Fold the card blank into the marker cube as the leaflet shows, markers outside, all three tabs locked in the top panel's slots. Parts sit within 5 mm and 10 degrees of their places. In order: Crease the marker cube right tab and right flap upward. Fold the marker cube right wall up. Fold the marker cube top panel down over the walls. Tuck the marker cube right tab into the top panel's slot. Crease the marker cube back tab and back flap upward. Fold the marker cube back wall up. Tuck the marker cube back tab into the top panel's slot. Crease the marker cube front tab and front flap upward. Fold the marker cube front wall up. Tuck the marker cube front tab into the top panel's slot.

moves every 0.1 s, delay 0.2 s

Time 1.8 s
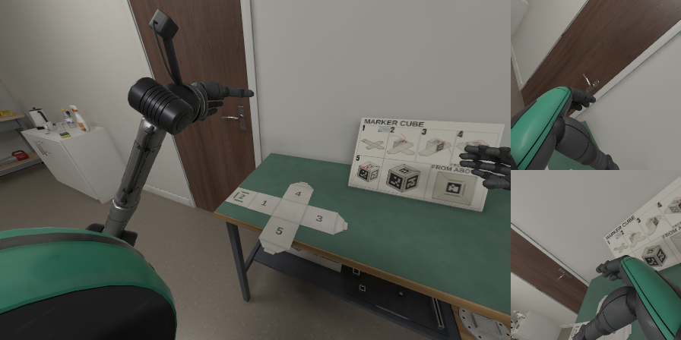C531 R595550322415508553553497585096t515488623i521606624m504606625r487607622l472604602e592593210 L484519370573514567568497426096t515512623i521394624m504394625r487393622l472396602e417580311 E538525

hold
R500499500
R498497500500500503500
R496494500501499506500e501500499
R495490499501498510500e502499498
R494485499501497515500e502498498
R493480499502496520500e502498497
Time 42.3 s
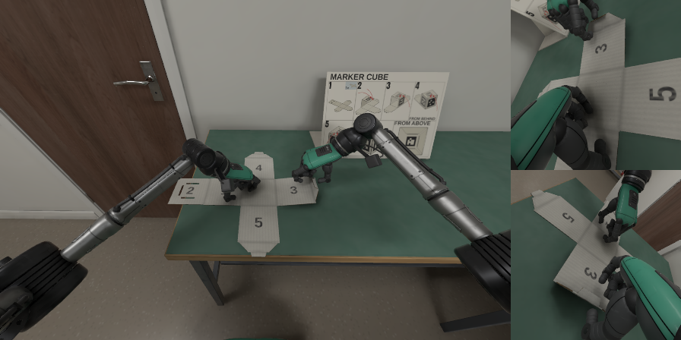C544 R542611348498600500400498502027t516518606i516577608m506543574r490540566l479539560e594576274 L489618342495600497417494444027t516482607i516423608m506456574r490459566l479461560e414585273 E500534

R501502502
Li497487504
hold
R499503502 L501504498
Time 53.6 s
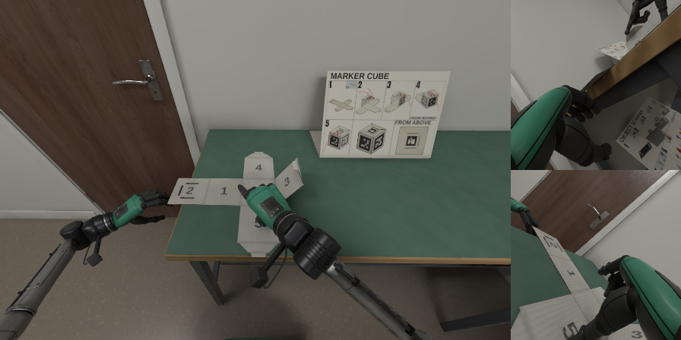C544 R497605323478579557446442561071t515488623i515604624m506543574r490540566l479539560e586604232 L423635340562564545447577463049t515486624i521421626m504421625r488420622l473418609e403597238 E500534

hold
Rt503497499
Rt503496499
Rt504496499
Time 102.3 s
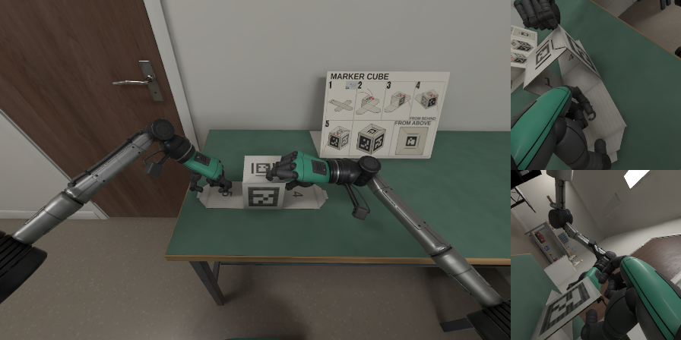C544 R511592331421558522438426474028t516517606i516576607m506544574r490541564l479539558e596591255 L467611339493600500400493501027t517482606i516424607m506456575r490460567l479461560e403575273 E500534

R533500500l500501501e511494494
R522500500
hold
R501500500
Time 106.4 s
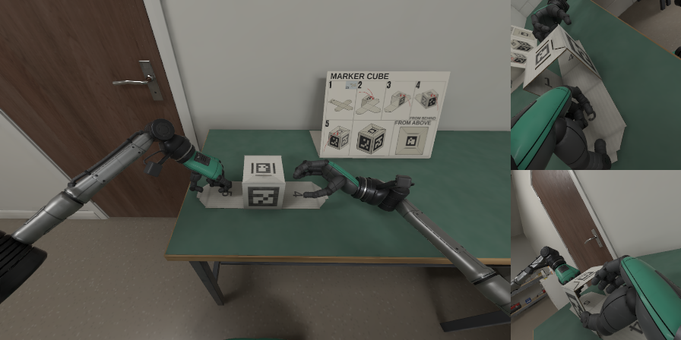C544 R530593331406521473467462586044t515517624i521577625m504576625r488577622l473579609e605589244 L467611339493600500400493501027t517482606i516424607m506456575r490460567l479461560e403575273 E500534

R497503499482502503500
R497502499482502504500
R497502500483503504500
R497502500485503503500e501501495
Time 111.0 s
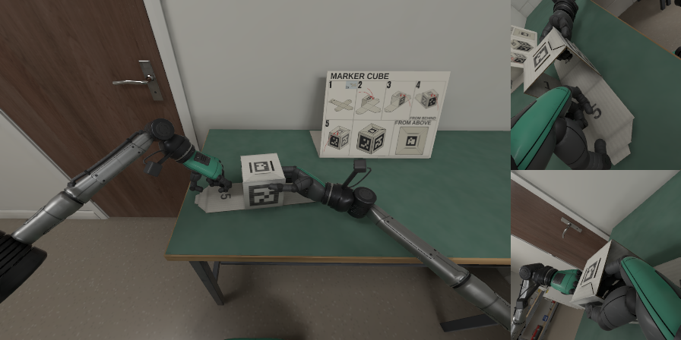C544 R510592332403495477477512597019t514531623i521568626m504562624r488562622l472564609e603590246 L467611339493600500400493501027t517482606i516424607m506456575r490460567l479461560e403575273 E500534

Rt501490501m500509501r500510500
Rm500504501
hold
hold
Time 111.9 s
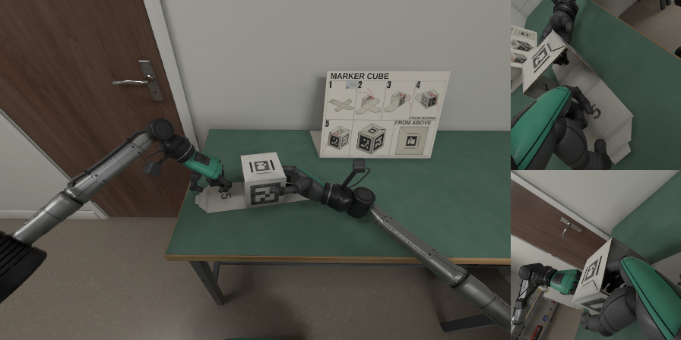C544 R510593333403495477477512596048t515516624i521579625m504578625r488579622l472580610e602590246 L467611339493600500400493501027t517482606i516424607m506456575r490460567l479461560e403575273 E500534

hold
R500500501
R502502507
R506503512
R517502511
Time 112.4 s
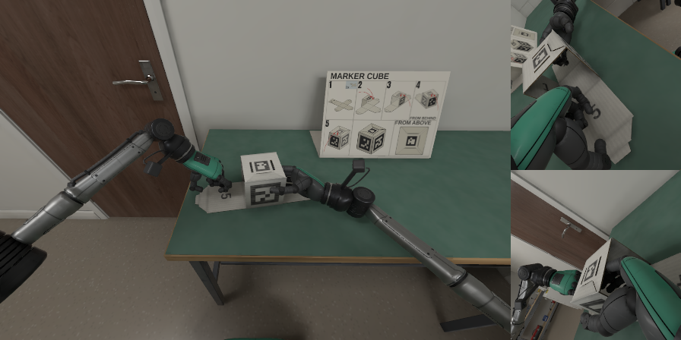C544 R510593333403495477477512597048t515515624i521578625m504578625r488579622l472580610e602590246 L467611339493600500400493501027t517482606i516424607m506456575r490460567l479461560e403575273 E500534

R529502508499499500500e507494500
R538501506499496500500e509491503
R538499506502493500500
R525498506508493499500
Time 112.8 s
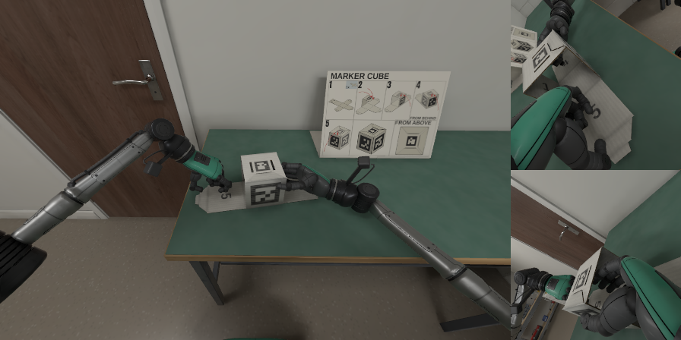C544 R516594337403495477476512596048t515515624i521578625m504578625r488579622l472580610e602589248 L467611339493600500400493501027t517482606i516424607m506456575r490460567l479461560e403575273 E500534

R511498505513494498500
R505498504516495497500
R504498503517495497500
R505498504517494497500
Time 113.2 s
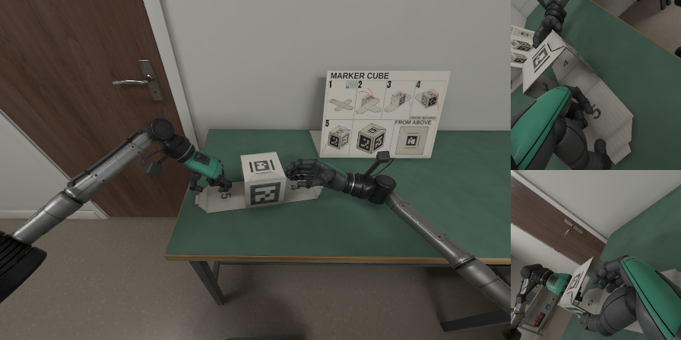C544 R528594339405499467467503594048t515515624i521578625m504578625r488579622l472580610e602588251 L467611339493600500400493501027t517482606i516424607m506456575r490460567l479461560e403574273 E500534

R505498504517494498500
R504498504518494498500
R504498503518494497500
R505498503517495497500
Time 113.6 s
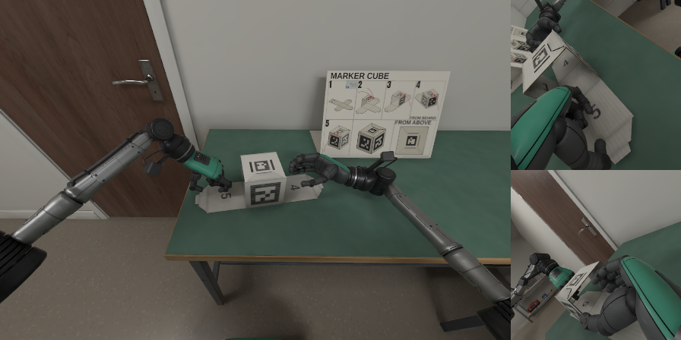C544 R530594341408510462461484590048t515515624i521578625m504578625r488579622l472580610e598589256 L467611339493600500400493501027t517482606i516424607m506456575r490460567l479461560e403574273 E500534

R505498503517495497500
R505499503517494497500e495493514
R505499503517494497500e495492514
R505500503517494498500e494493513
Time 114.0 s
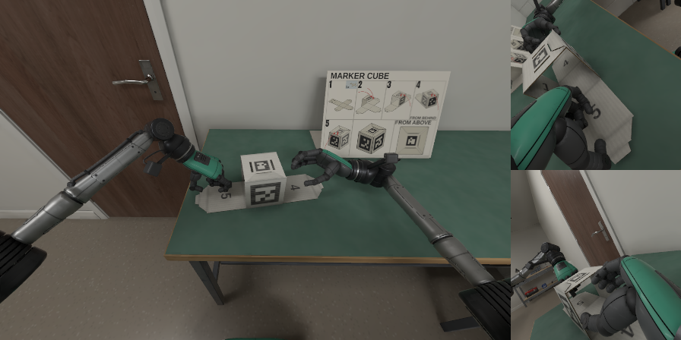C544 R532594342412526459452460578048t515515624i521578625m504578625r488579622l472580610e594588262 L467611339493600500400493501027t517482606i516424607m506456575r490460567l479461560e403574273 E500534

R504500503517494498500
R505500503518495497500
R505500503518495497500
R505501502517494497500
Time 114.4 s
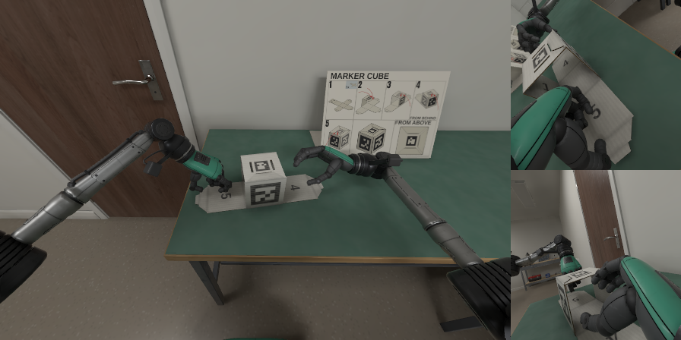C544 R534595344417539460444444561048t515515624i521578625m504578625r488579622l472580610e592585267 L467611339493600500400493501027t517482606i516424607m506456575r490460567l479461560e403575273 E500534

R505501503517494497500
R505501503517495497500
R504501502517495497500
R504501502518494497500
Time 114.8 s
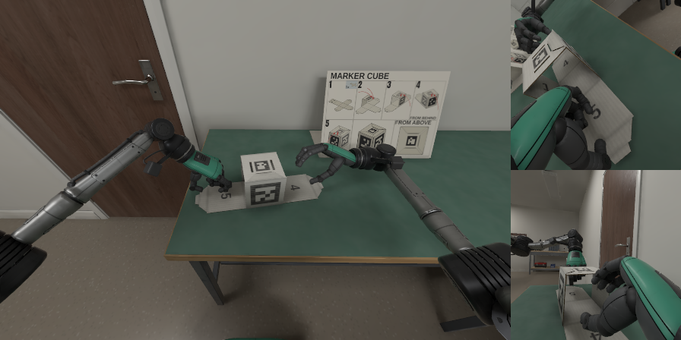C544 R536595345421551465438434543048t515515624i521578625m504578625r488579622l472580610e589582272 L467611339493600500400493501027t517482606i516424607m506456575r490460567l479461560e403574273 E500534

R505502502518494497500
R505502502517494497500
R505502502516494497500
R504502501516495498500
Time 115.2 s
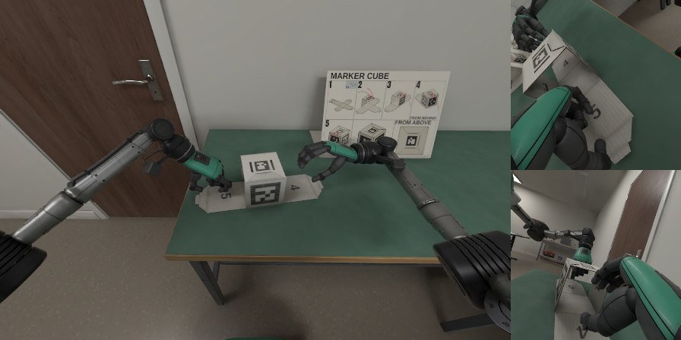C544 R539597347427563475433428517048t515515624i521578625m504578625r488579622l472580610e588579276 L467611339493600500400493501027t517482606i516424607m506456575r490460567l479461560e403574273 E500534

R504501501514496498500
R504501501511497498500
R502500501507497499500
R501501500504498499500
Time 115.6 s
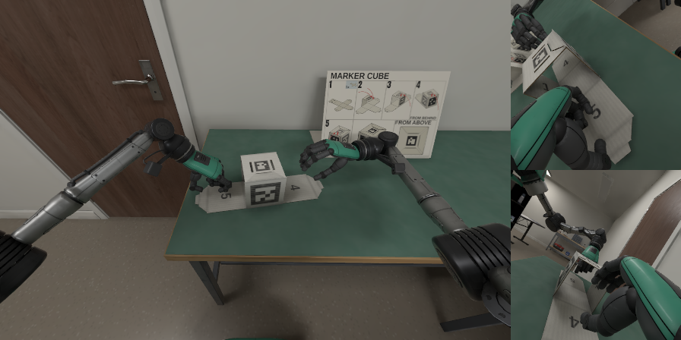C544 R541598348430569485430429497048t515515624i521578625m504578625r488579622l472580610e588577277 L467611339493600500400493501027t517482606i516424607m506456575r490460567l479461560e403575273 E500534

R500500500
hold
hold
hold
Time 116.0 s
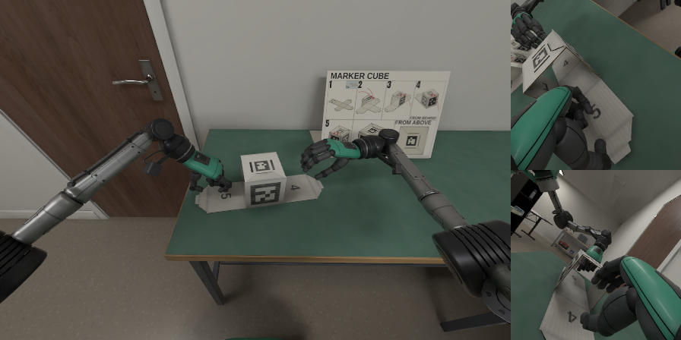C544 R542599348432572489429431488048t515515624i521578625m504578625r488579622l472580610e587576278 L467611339493600500400493501027t517482606i516424607m506456575r490460567l479461560e403575273 E500534

Rt500496501i499505501m500495498r500498499l501500500
Rt500488501i497514501m500482487r500483493l501494500
Rt500479500i495522499m501469469r501469477l505472490
Rt500477498i495521497m502472456r502465454l507459469
Rm502485465r502479454l505468455
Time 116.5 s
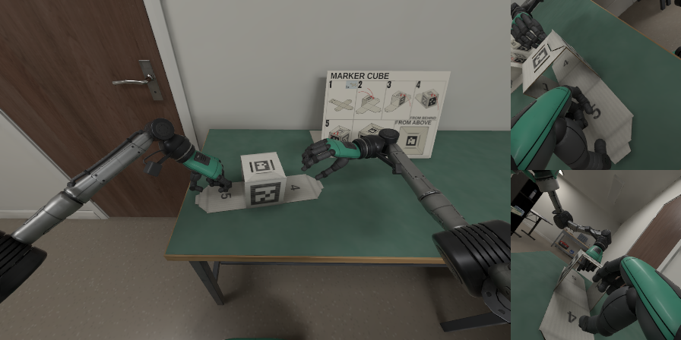C544 R542598348432572489429431488054t515508625i520588627m504565617r487568618l473576610e587576278 L467611339493600500400493501027t517482606i516424607m506456575r490460567l479461560e403574273 E500534

Rm501496481r501494470
Rm500500493l500499483
Rl501500496
Rm500500499r500500499l501500498
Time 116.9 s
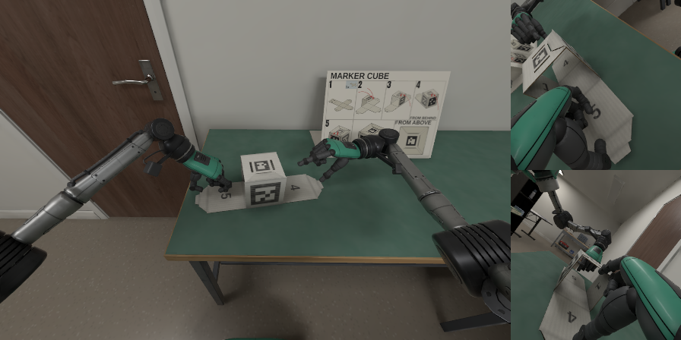C544 R542598348432572489429431488071t515488623i515605624m506543576r490540568l479538565e587576278 L467611339493600500400493501027t517482606i516424607m506456575r490460567l479461560e403574273 E500534

Rl501500498
hold
Rl500500498
hold
hold
Rl500501499
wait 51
Ri500499501
Rt511507502i501504499m500500503
Rt542532499i503514494m499506524r500499511l500499503
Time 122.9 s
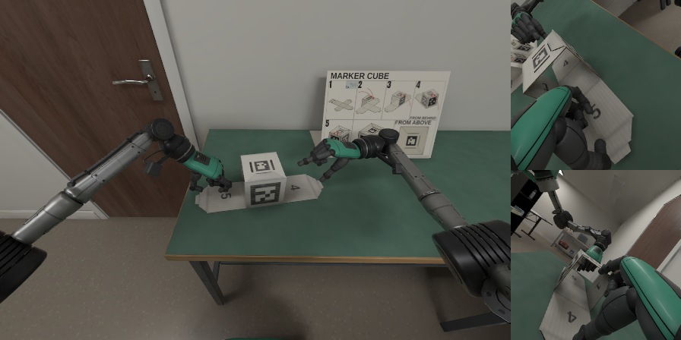C544 R542598348432572489429431488071t515488623i515605624m506544574r490540566l479539560e587576278 L467611339493600500400493501027t517482606i516424607m506456575r490460567l479461560e403574273 E500534

Rt559563483i507528483m497543550r498516541l498504524
Rt545585463i510532476m498596533r493564552l490534543
Rt502586452m500601501r493598523l485572530
Rt480558465m501567477r495587489l484578500
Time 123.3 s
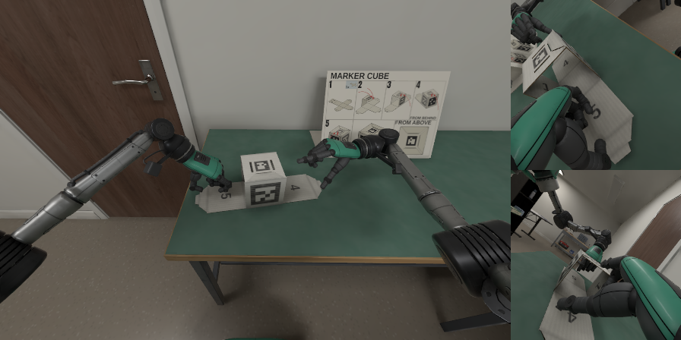C544 R542598348432572489429431488049t568530617i520624615m504564617r489544595l476538575e587576278 L467611339493600500400493501027t517482606i516424607m506456575r490460567l479461560e403574273 E500534

Rt484526483i502506493l487550483
Rt492508495m500506494r500514488
Rt495503499m500502498r500505496l499505495
R499502499 L501498503501499497500
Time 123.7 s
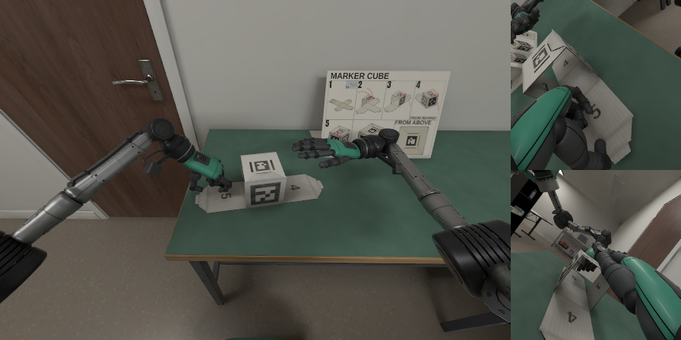C544 R542598348432572489429431488029t561601575i526640602m504652604r483642600l461620588e587576278 L467611339493600500400493501027t517482606i516424607m506456575r490460567l479461560e403574273 E500534

R499504498 L501496507501498492500
R499507496500500501500 L502495511501497487500
R498509495 L503493514501496484500
R498510495499500501500 L504492516501495483500
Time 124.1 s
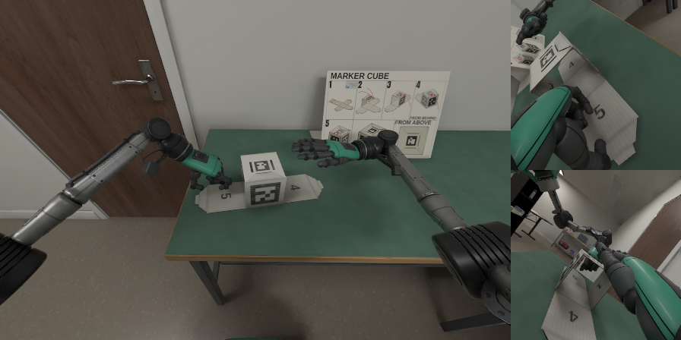C544 R541599348432572489429431488028t556604574i526640602m504653602r483645598l461623586e587577278 L467610341498600501400498499027t517482606i516424607m506456575r490460567l479461560e403575273 E500534

R498510496 L504492516501495482500
R498510496500501501500e502503496 L504493516502495482500
R497510495e503503495 L504494516502495482500
R498510495500500501500e501504496 L506494516502495481500
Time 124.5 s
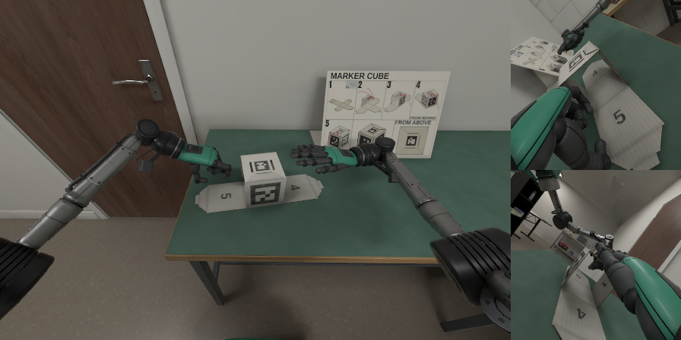C544 R540604346430571489430429489028t555604574i526640602m504653602r483645598l461623585e587579276 L470606348526596503404526492027t517482606i516424607m506456575r490460567l479461560e405578272 E500534

R498510495 L507495515502496481500
R498511495500500501500 L510495514502497482500
R498510495500500501500 L512495513502498482500
R498510495 L515496511503499482500
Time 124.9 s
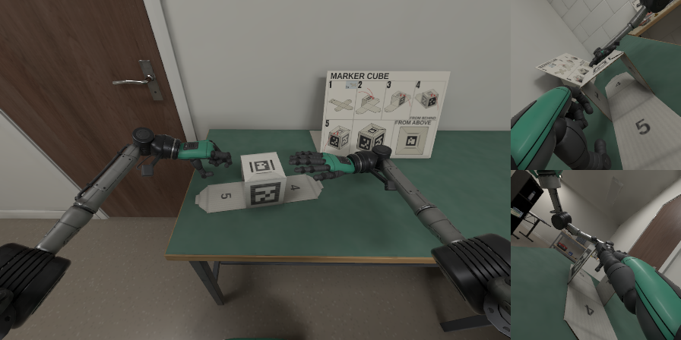C544 R539608344429570489431429489028t555604574i526640602m504653602r483645598l461623585e588581274 L473603355551586508415552488027t517482606i516424607m506456575r490460567l479461560e409583271 E500534

R498510495500500501500 L518497510503500482500
R498509496500500501500 L524498509503500484500
R498508496 L530499508502500487500
R499506497 L530500504501500492500
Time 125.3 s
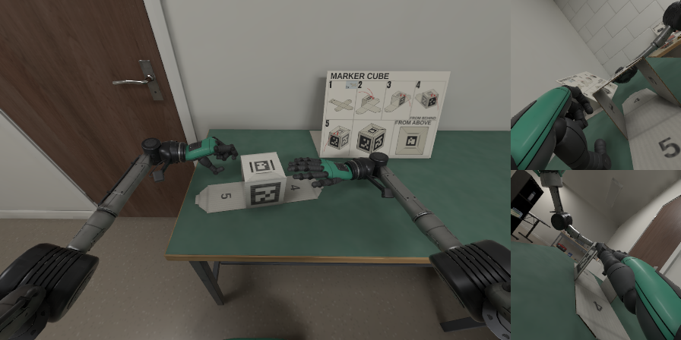C544 R538613342428569489432428489028t555604574i526640602m504653602r483645598l461623585e587583273 L481601360572569511432573489027t517482606i516424607m506456575r490460567l479461560e418586273 E500534

R499505497500500501500 L525500501
L515500500
hold
hold
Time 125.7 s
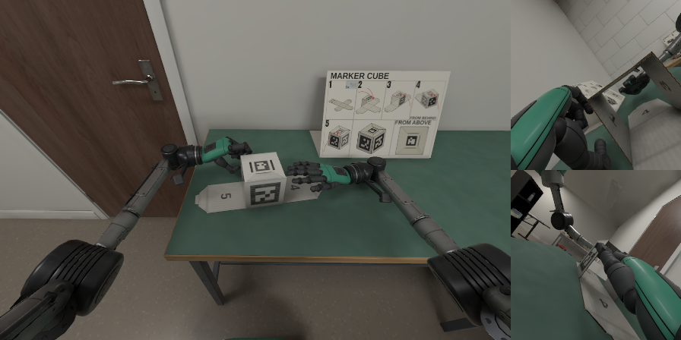C544 R538615341428568489432427489028t555604574i526640602m504653602r483645598l461623585e587584272 L492601362578561512440579490027t517482606i516424607m506456575r490460567l479461560e427588276 E500534

hold
Ri500505493m500496504r500497503l501498503
Rm500487512r502488511l503494507
Rm500487512r502487512l503493507
Ri501505494m500488510r502487510
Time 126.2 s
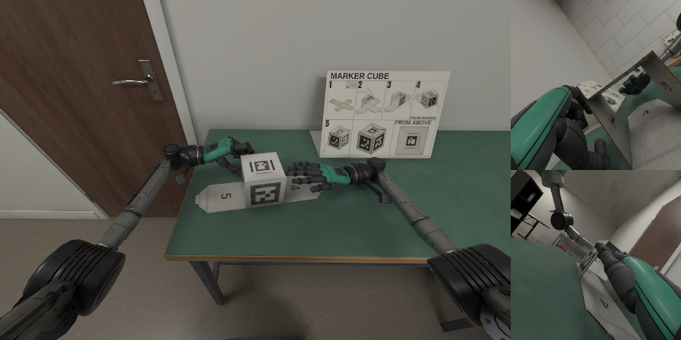C544 R538616341428568489433427489027t555604574i526640601m504653603r483644599l461623586e587584272 L493601362578561512439579490027t517482606i516424607m506456575r490460567l479461560e428588276 E500534

Ri501504495m500492505r501491506
Rm500494503
Ri500499500m500495502
Rm500495502
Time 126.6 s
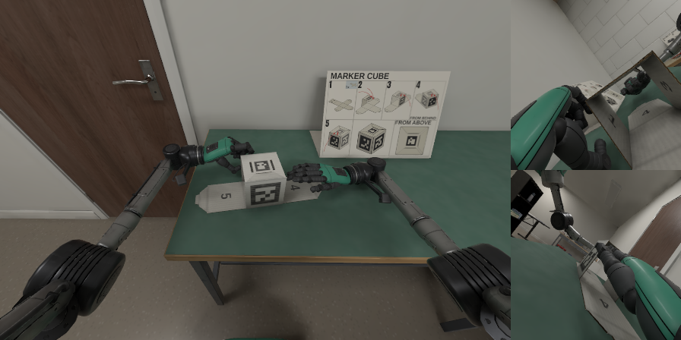C544 R538616341428568489433427489022t556604574i527645595m504637617r485628612l464615593e587584272 L493601362578561512439579490027t517482606i516424607m506456575r490460567l479461560e428588276 E500534

R500500500i500498502
hold
hold
R493499499 L500499499
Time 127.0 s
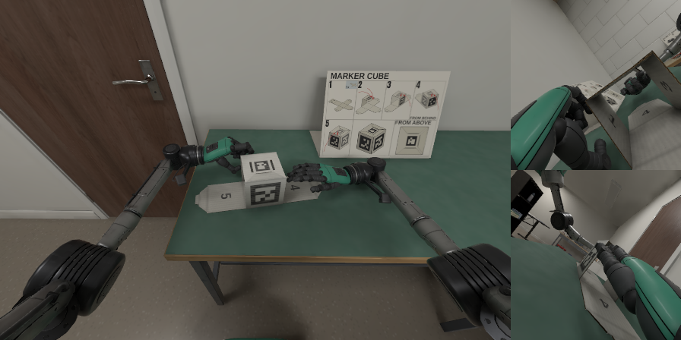C544 R538616341428568489433427489018t556604574i527644596m504631619r485626613l464615593e587584272 L493601362578561512439579490027t517482606i516424607m506456575r490460567l479461560e428588276 E500534

R485499498 L501498498e495500499
R476500496 Le495500498
R469500494 L500498499
R469500494 L500498499
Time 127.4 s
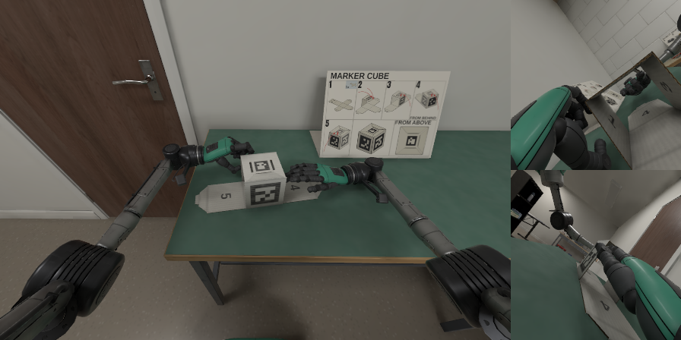C544 R535615340428568489433427489018t556604574i527643597m504630619r485626613l464616593e586585271 L493601361578562512439579490027t517482606i516424607m506456575r490460567l479461560e427588275 E500534

R474500495 L500498498
R483499496
R490499497 L500499499
R495499499 L500499499
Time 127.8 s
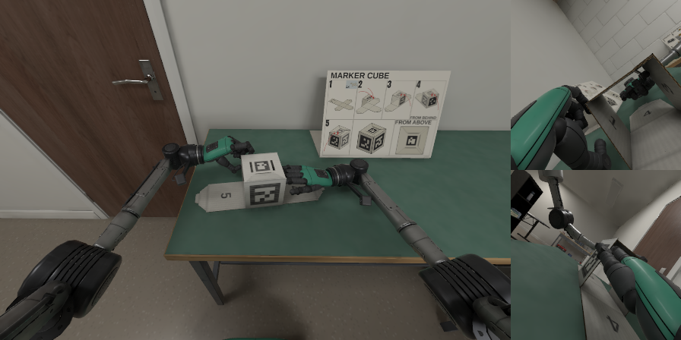C544 R523615338428568489433427489018t556604574i527643597m504630619r485626613l464616593e584589269 L494600361578561512439579490027t517482606i516424607m506456575r490460567l479461560e426588275 E500534

hold
hold
hold
R500498499
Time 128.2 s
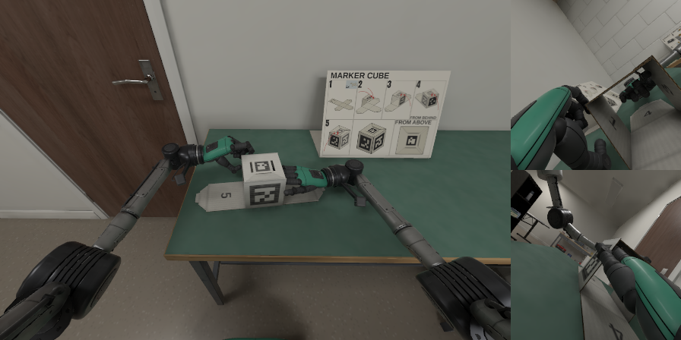C544 R520615337428568489433427489018t556604574i527643597m504630619r485626613l464616593e583590268 L494600361578561512439579490027t517482606i516424607m506456575r490460567l479461560e426589275 E500534

R500496499
R499495500 L500500499
R499496500
R499497501 L500500499
R500499502 L500499498
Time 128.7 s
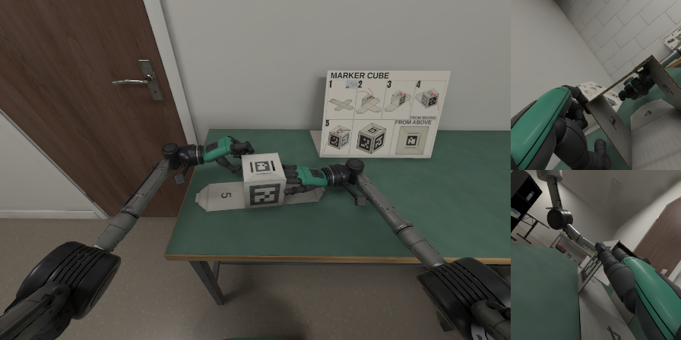C544 R520614337428568489433427489018t556604574i527643597m504630619r485626613l464616593e583590268 L494600361578561512439579490027t517482606i516424607m506456575r490460567l479461560e426589275 E500534

R499500503
R499500503 L500500499
hold
R500499502 L501499499
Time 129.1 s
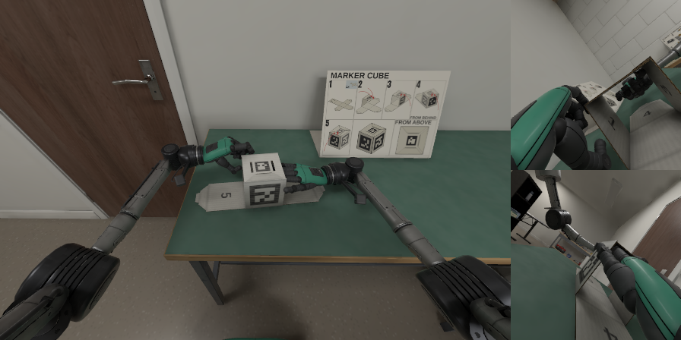C544 R519613338428568489433427489018t556604574i527643597m504630619r485626613l464616593e583589269 L494600360578561512439579490027t517482606i516424607m506456575r490460567l479461560e426589274 E500534

hold
hold
R500500500i499500500
hold
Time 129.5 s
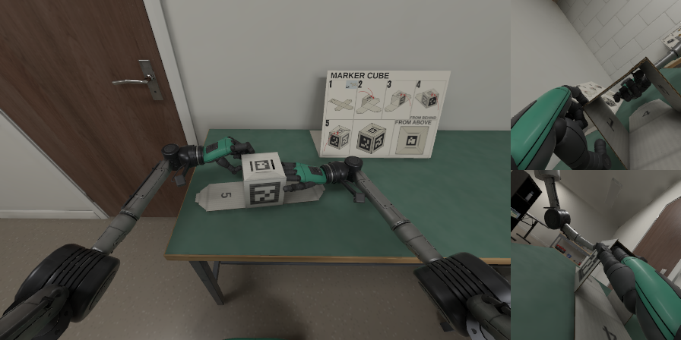C544 R519613339428568489433427489018t556604574i527643597m504630619r485626613l464616593e582589270 L494600360578561512439579490027t517482606i516424607m506456575r490460567l479461560e426589274 E500534

hold
R500499500
R500498500 L500500499
hold
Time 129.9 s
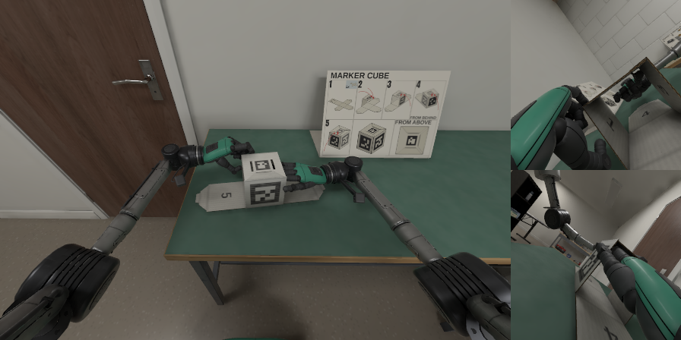C544 R519613339428568489433427489018t556604574i527643597m504630619r485626613l464616593e582589270 L494600360578561512439579490027t517482606i516424607m506456575r490460567l479461560e426589274 E500534

L500500498
R500499501 Li500499501
L500500498
hold
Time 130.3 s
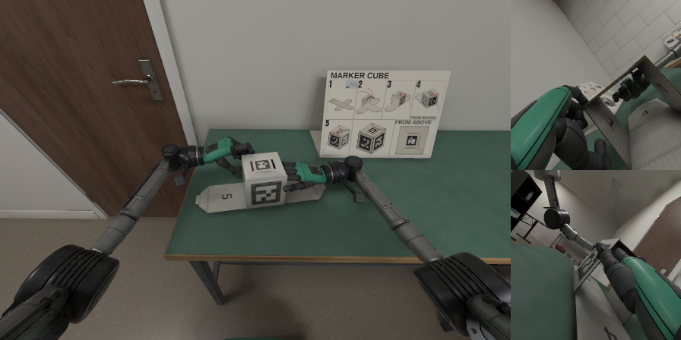C544 R519613339428568489433427489018t556604574i527643597m504630619r485626613l464616593e582589270 L494600359578561512439579490027t517482606i516424607m506456575r490460567l479461560e425589274 E500534

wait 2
R500500499i499501500 L500499501
R500500497 L500499503i500500499
R501500496 L501499504
R501500496 L501500504
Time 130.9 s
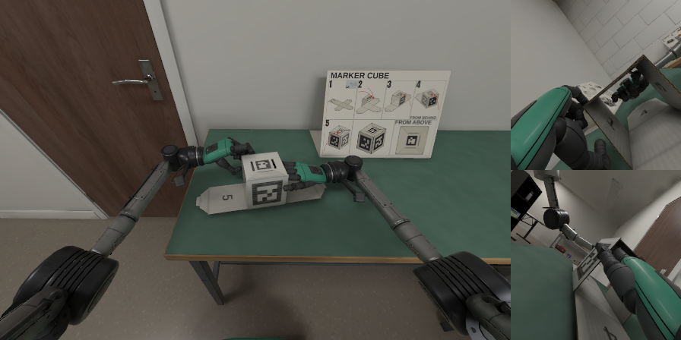C544 R519613339428568489433427489018t556604574i527643597m504630619r485626613l464616593e582589270 L494600359578561512439579490027t517482606i516423608m506456575r490460567l479461560e425590273 E500534

Ri501499500 L501500502
hold
hold
hold
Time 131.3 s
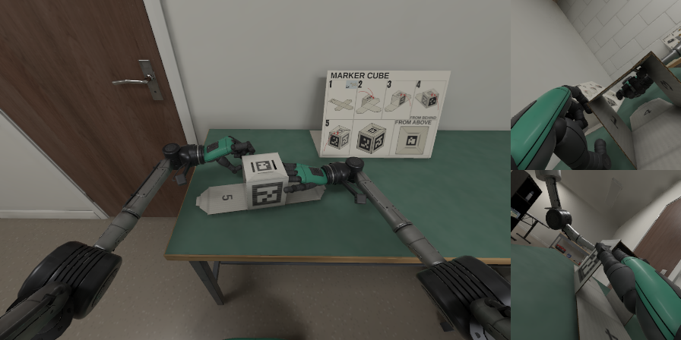C544 R519613338428568489433427489018t556604574i526644597m504630619r485626613l464616593e583590269 L494600361578561512439579490027t517482606i516423607m506456575r490460567l479461560e426589275 E500534

R500502498
R501504497e503499498
R501504495
R502503494
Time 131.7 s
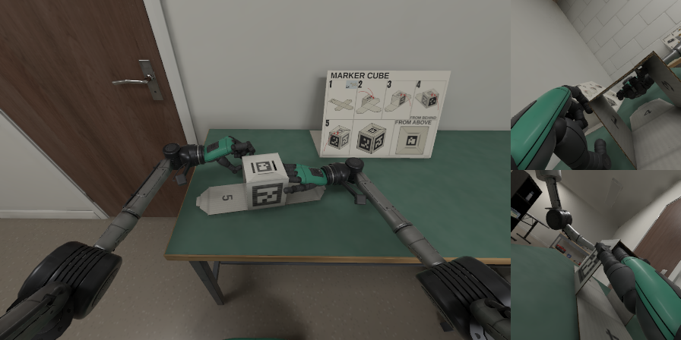C544 R519614337428568489433427489018t556604574i527643597m504630619r485626613l464616593e583590269 L494600361578561512439579490027t517482606i516423607m506456575r490460567l479461560e426589275 E500534

R502502493
R501499494
R501497495
R500495497
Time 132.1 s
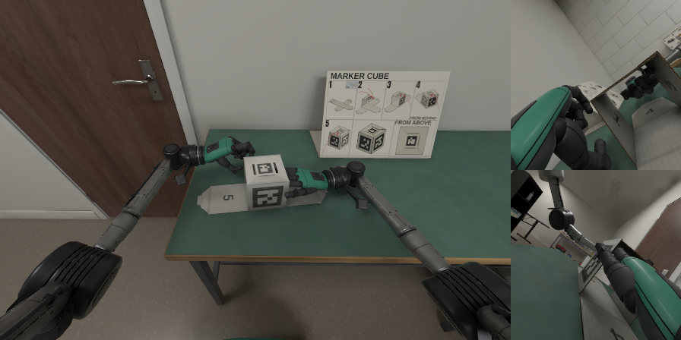C544 R520615335428568489433427489018t556604574i527643597m504630619r485626613l464616593e585590267 L494600361578561512439579490027t517482606i516423607m506456575r490460567l479461560e427589275 E500534

R500495498
R500495499
hold
hold
